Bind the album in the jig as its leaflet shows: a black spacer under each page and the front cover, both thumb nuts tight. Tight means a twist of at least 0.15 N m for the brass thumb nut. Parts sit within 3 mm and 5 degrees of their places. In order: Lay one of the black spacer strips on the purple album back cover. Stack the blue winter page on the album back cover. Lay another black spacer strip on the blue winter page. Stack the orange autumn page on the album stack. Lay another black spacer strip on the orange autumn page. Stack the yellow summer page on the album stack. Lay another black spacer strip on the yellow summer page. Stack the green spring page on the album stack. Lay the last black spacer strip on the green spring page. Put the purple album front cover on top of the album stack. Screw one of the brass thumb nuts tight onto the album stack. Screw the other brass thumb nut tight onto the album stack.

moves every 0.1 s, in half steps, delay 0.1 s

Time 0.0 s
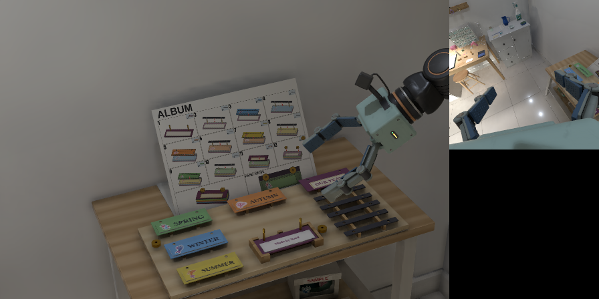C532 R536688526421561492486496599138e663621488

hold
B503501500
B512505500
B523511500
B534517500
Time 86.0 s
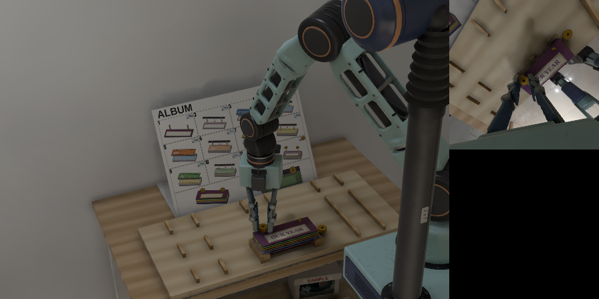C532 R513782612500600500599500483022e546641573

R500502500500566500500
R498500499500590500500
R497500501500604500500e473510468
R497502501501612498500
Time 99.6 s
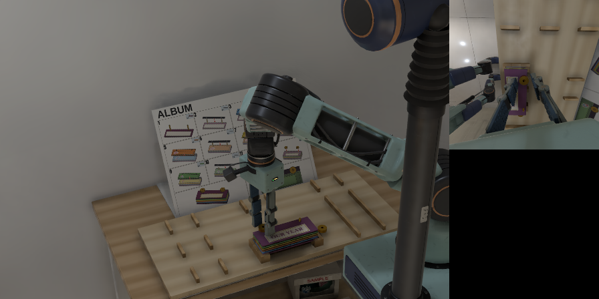C532 R513782613500600500423500563036e522659544

R498500499498390499500e519474526
R498500499497388501500
R500500500499392502500e522474528
R500500500499390502500
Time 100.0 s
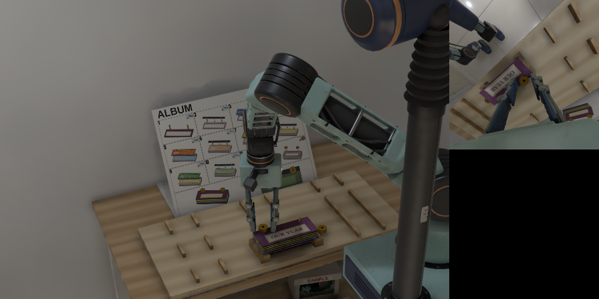C532 R513782613500600500403500475036e527653550

R498500499500390500500
R499498502500388500500e525478528
R500498500500390500500
R499500497500392500500
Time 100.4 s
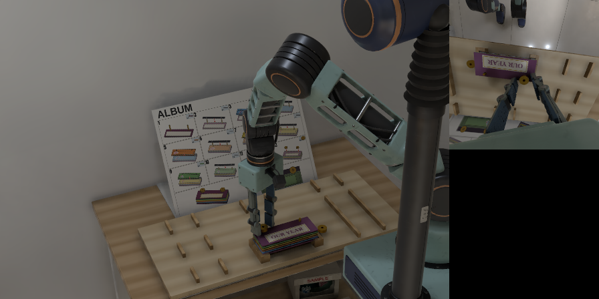C532 R513782613500600500445500417036e532648557

R499500497499388502500e525482532
R500500500499390502500
R500500500500390500500
R501500498500390500500
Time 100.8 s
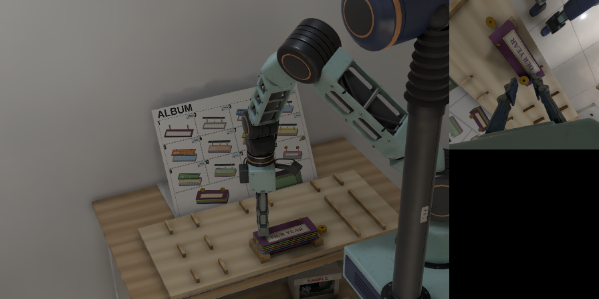C532 R513782613500600500525500403036e538644564

R501500498500390500500e525488528
R503500499498390499500
R501500498497402501500
R500498500499420502500
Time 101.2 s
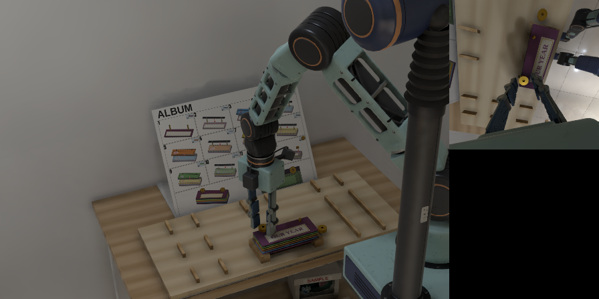C532 R513782612500600500588500453036e544642571

R500500500500448500500e509496508
R500500500500476500500
hold
hold
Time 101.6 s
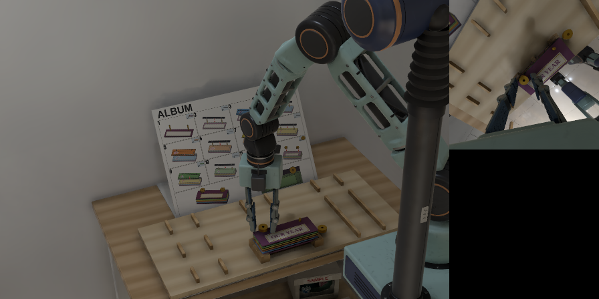C532 R513782612500600500599500484036e545641572

hold
R500500500500502500482
hold
hold
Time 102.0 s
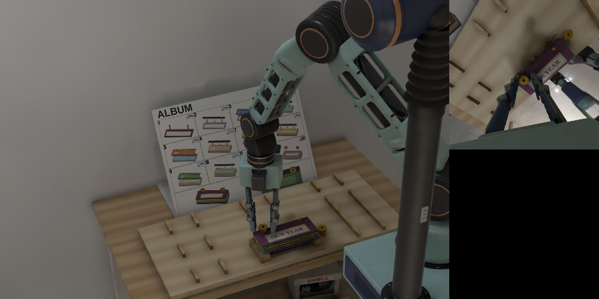C532 R513782613500600500599500483023e545641572

hold
hold
hold
R498502499500514500494
R498502499500538500500
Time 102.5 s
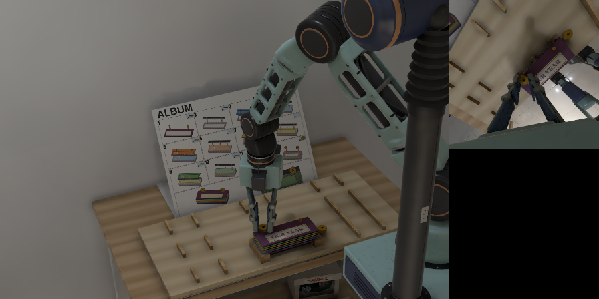C532 R513782613500600500598500479022e545641572

R498504499500566500500
R500504500500592500500e475510472
R500504500501606498500
R499504502501610498500
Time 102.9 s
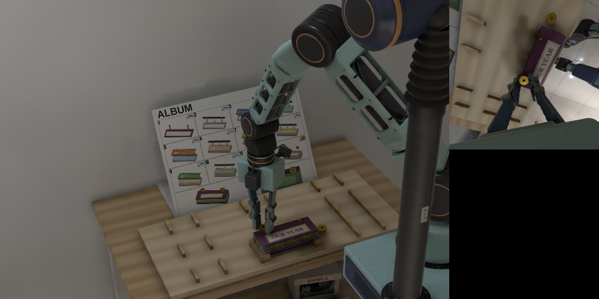C532 R513782613500600500566500425021e540643567

R499504502501610498500
R499504502501614498500e468518465
R499504502501614498500
R499504502501612498500e469522464
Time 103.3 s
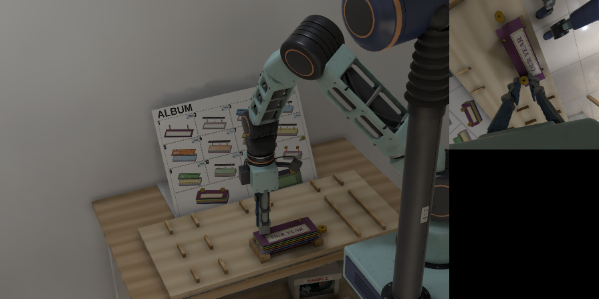C532 R513782613500600500499500400021e535646560

R499504502501610498500
R500504500501614498500
R502504501501612498500e470526465
R502504501501610498500
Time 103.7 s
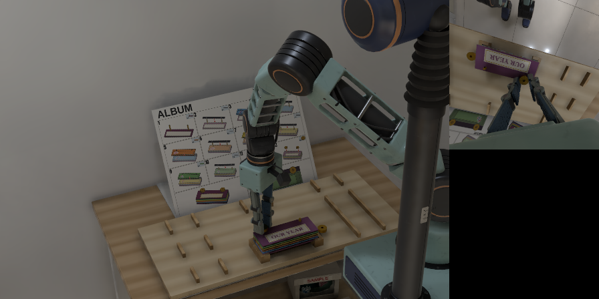C532 R513782613500600500425500434021e529651553

R502504501501612498500
R502504501501614498500e471532467
R502504501501614498500
R502504501501612498500e474534467
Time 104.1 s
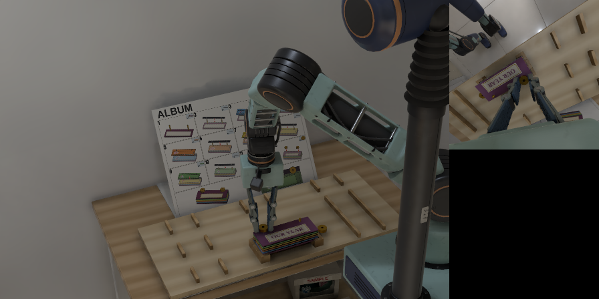C532 R513782613499600499401500511021e524657547

R500504500501610498500
R500504500501612498500
R500504500501612498500e479534473
R500504500501610498500
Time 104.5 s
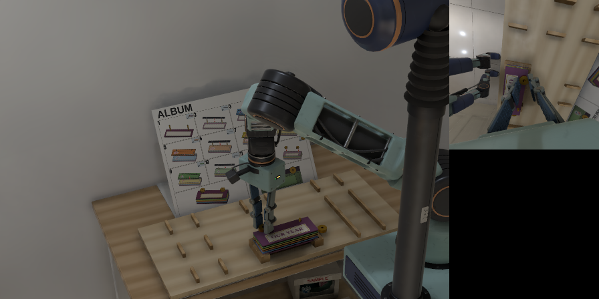C532 R513782613499600500442500581021e519663541

R500504500501610498500e482536477
R500504500501614498500
R500504500501614498500e484534480
R500504500501612498500
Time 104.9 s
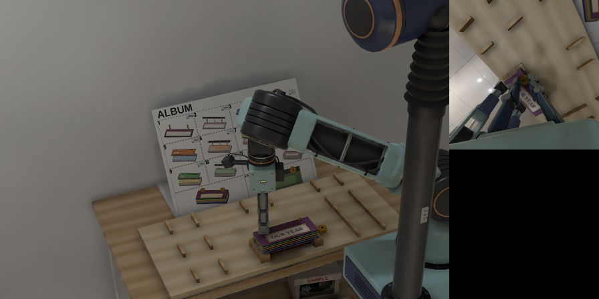C532 R513782613500600500522500598021e516670537

R500504500501600498500e486530484
R500504500501580498500
R500504500500554500500
R500504500500524500500
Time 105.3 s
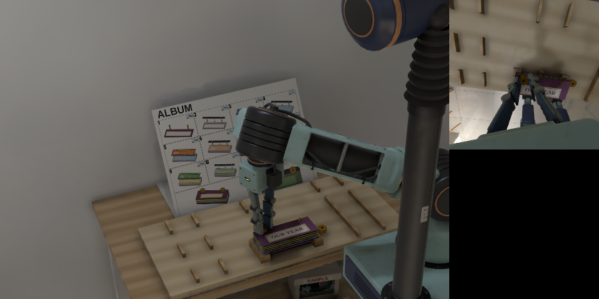C532 R513782613500600500578500563021e514674535

hold
hold
R500504500500500500514
hold
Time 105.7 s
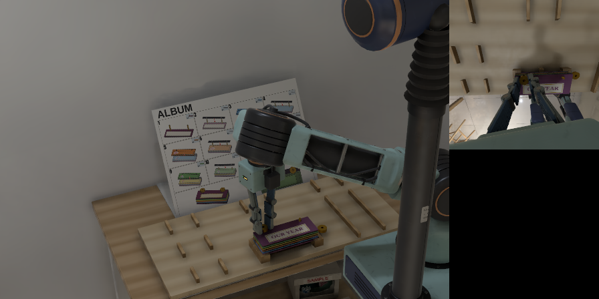C532 R513782613500600500581500558025e514674534

hold
hold
R500498500500496500500
R502498501500474500500
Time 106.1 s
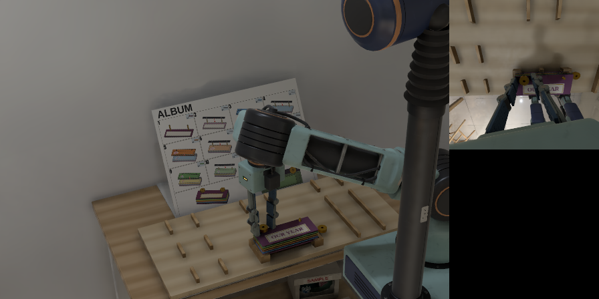C532 R513783613500600500581500559036e514674535

R502498501500448500500e504492505
R501498503500420500500
R499498502500400500500e510476514
R500498500500390500500
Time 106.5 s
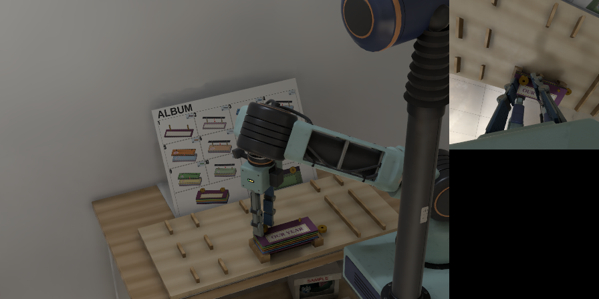C532 R513782613500600500527500596036e516670537

R502500501500390500500e513474517
R502500501499388502500
R499500502499388502500e513472520
R499500502500388500500
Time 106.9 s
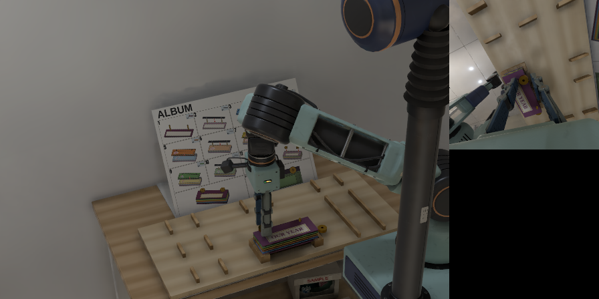C532 R514782613500600500456500590036e519664541

R498500499500388500500
R500500500500390500500e518472523
R499498502500388500500
R500500500500388500500
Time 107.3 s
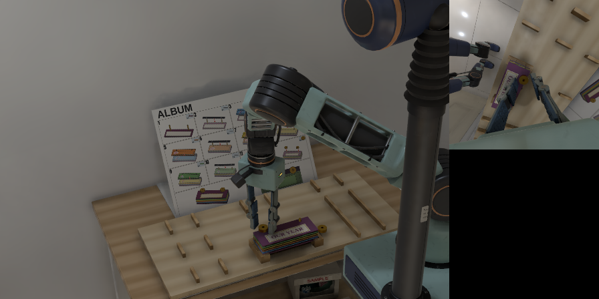C532 R513782613500600500403500526036e523657546

R500500500498392499500e521476527
R500500500498392499500
R498500499499390502500e523476527
R498498499499390502500
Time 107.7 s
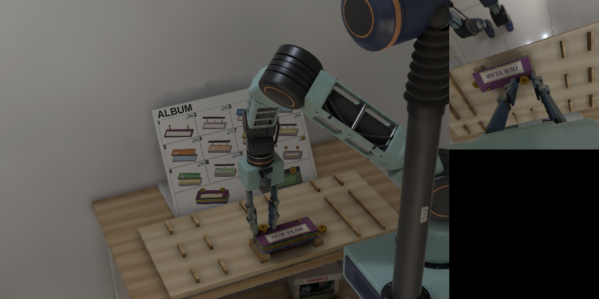C532 R513782613500600500422500438036e528652552

R498500499500388500500
R498500499500390500500
R500500500500388500500e524482529
R500500500499392502500
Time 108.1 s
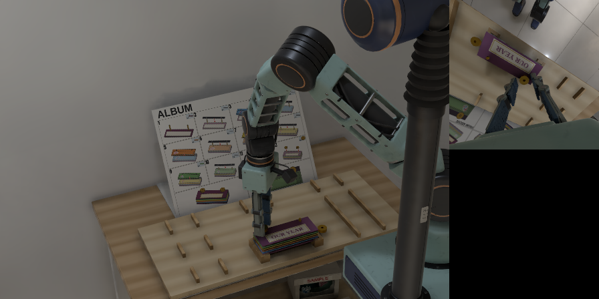C532 R513782613500600501483501401036e534647559

R499500497497390501500
R501498498500392500500e525486528
R501500498500388500500
R501500498500390500500
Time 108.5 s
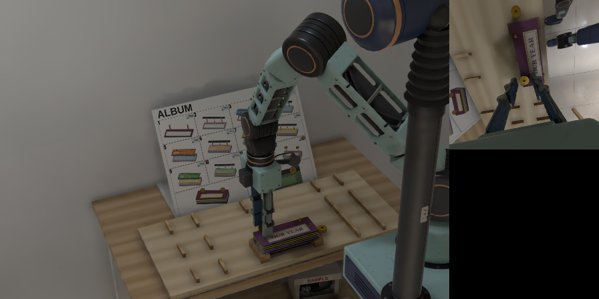C532 R513782613500600500562500422036e540643566

R502500501500394500500e524490529
R500500500499410502500
R501500498497432501500
R500500500500462500500
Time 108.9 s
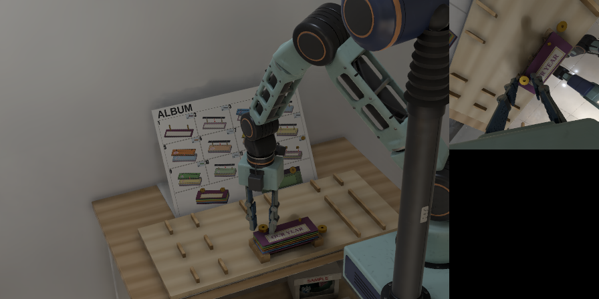C532 R513782613500600500598500478036e545642572

R500500500
hold
hold
R500500500500502500482
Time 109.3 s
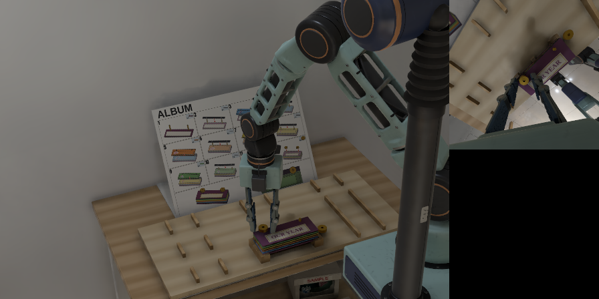C532 R513782613500600500599500483035e545641572

hold
hold
hold
hold
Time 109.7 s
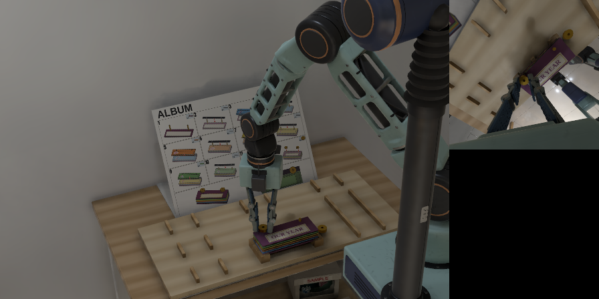C532 R513782613500600500599500483022e545641572

R500500500500500500494
R500500500500504500500
R500502500500526500500e489504491
R500502500500552500500
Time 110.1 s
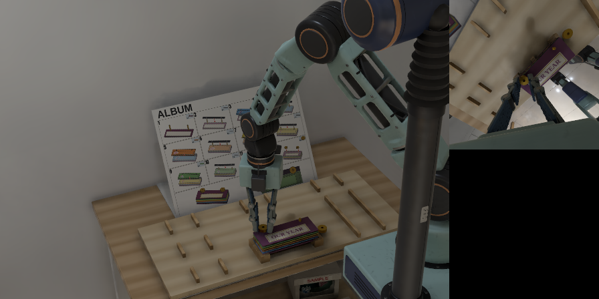C532 R513782613500600500597500475021e544642571

R498504499500580500500
R498504499500602500500e473512471
R500504500501608498500
R500504500501612498500
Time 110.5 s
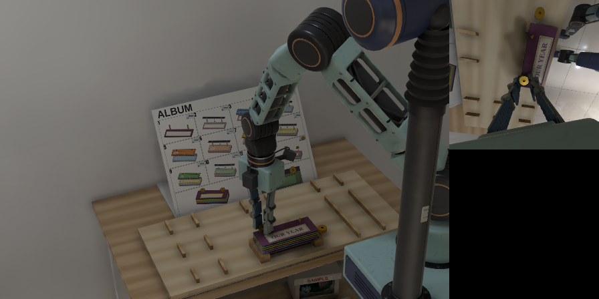C532 R513782613500600500549500413021e539644565

R500504500500610500500e469518466
R499504502500610500500
R499504502501612498500
R499504502501612498500
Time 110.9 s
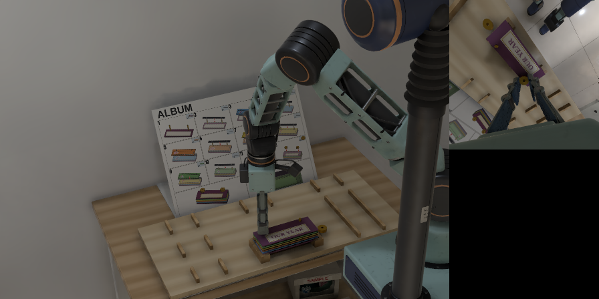C532 R513782613500600500479500402021e534647559

R499504502501612498500e469526464
R499504502501612498500
R500504500501610498500e472528466
R502502501501610498500
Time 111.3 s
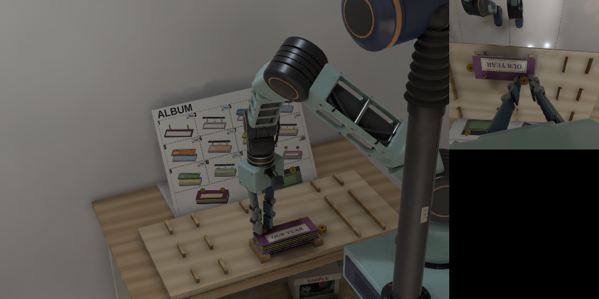C532 R513782613500600500413500451021e528652552

R502502501501610498500e473530468
R502502501501612498500
R500502500501612498500e474534470
R502502501501612498500
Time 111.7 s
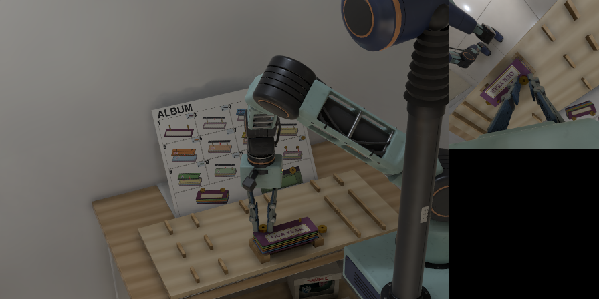C532 R513782613500600500405500531021e523658546

R500502500501612498500e478534472
R500502500501612498500
R501502498501610498500e482532477
R501502498501612498500
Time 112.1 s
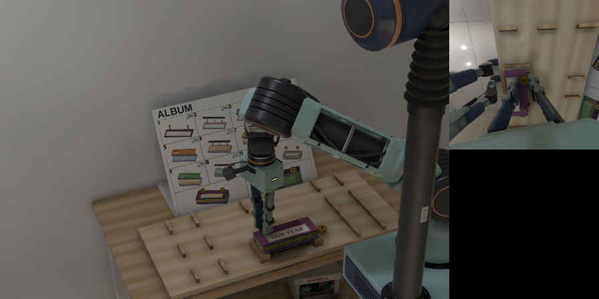C532 R513782613500600500460500592021e519665540

R501502498501612498500e483534478
R501502498501608498500
R500502500501610498500e486532481
R500502500500608500500
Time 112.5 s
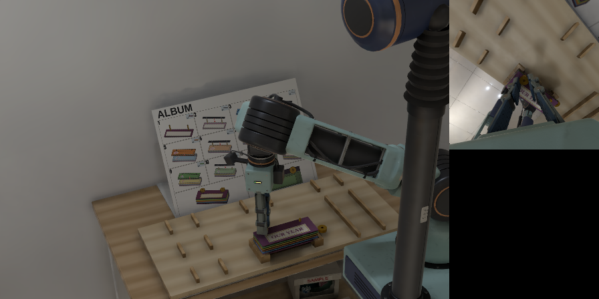C532 R513783613500600500541500591021e515671536

R500502500500592500500e490526486
R500502500501570498500
R500502500501536498500
R500502500500512500500
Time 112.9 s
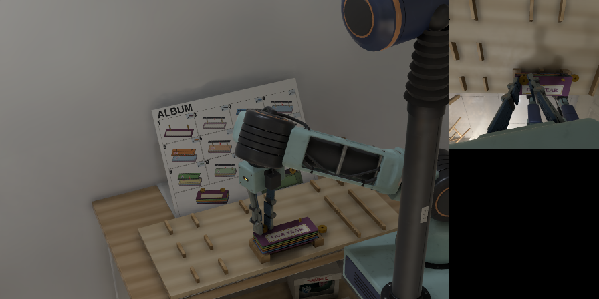C532 R513783613500600500581500559021e514675534

hold
hold
R500502500500500500514
hold
hold
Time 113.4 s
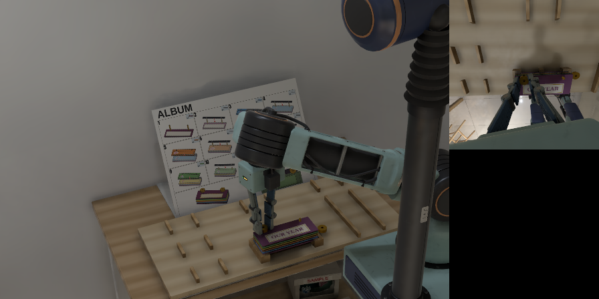C532 R513783613500600500582500558026e514675534

hold
hold
hold
R500500500500484500500
R500498500500456500500
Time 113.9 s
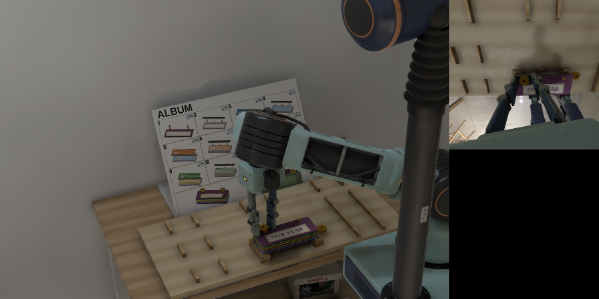C532 R513783613500600500581500559036e514675534

R502498501500428500500e506484509
R501498503500406500500
R501498503500394500500e511474516
R500500500499388502500
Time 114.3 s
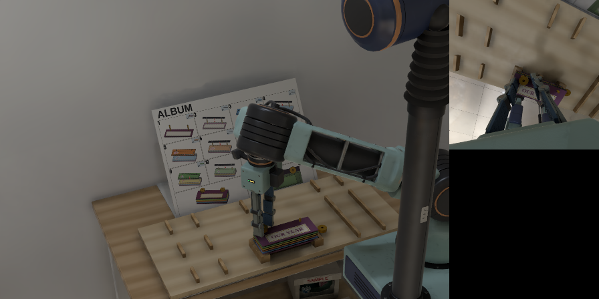C532 R513782613500600500535500594036e516670537

R500500500498388499500e513472520
R499500502500390500500e513476517
R499500502499388502500
R502500501499390502500e517470522
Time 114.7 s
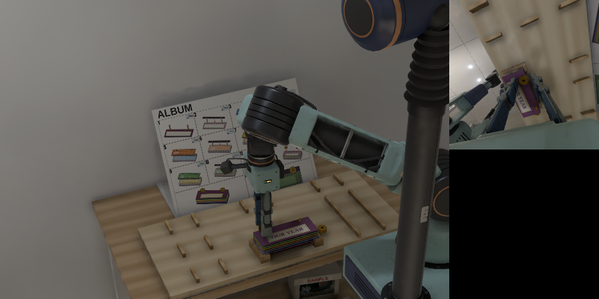C532 R513783613500600500454500589036e519664541

R499498502500388500500
R498500499500388500500
R498500499500388500500e520472525
R499500502500390500500
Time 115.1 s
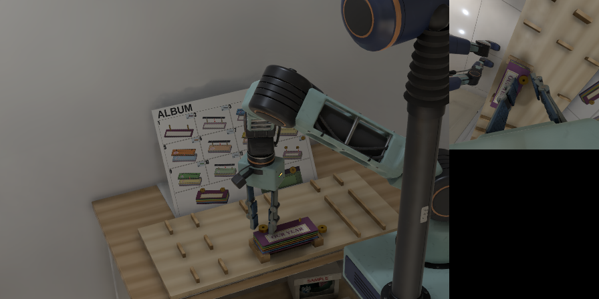C532 R513783613500600500401500514036e523657547

R498500499500388500500e522474526
R498500499497388501500
R500500500498390499500
R499498502500390500500e525476528
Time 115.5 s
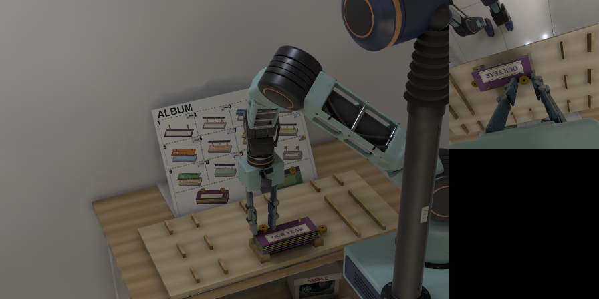C532 R513783613500600500424500436036e529651553

R499498497499390502500
R499500497499388502500e526480530
R500500500500388500500
R501500498500390500500
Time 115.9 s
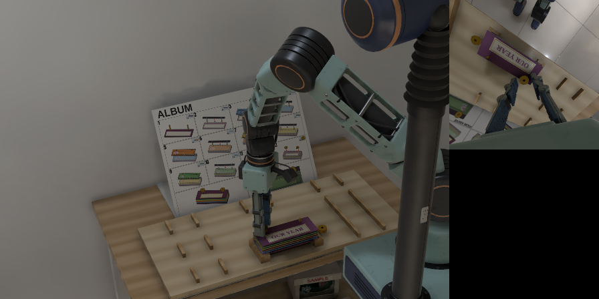C532 R513783613500600500497500400036e534647560

R501500498499402502500
R500500500500418500500e517490522
R500500500500444500500
R499500497500476500500
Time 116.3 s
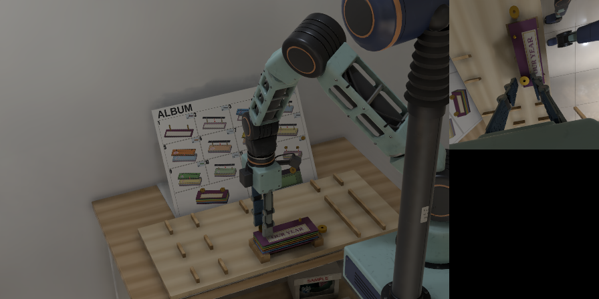C532 R513782613500600500556500417036e539644565

hold
R500500500
hold
R502500501498500499482
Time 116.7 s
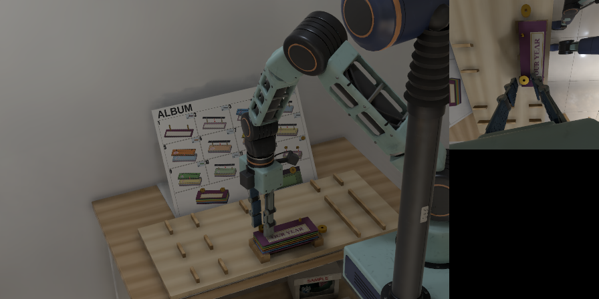C532 R513782613500600500558500418036e539644565

hold
R500500500500500500500
hold
hold
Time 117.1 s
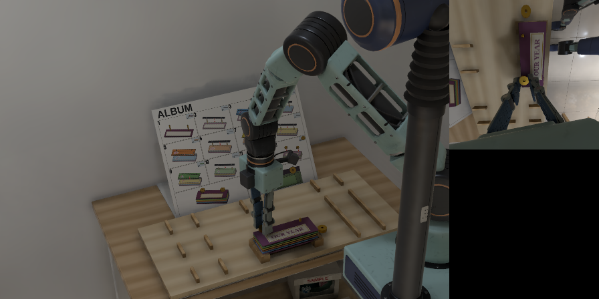C532 R513782613500600500558500419022e539644565

hold
R500500500500516500494
R498502499500542500500
R498502499500570500500e480512475
R498502499500594500500
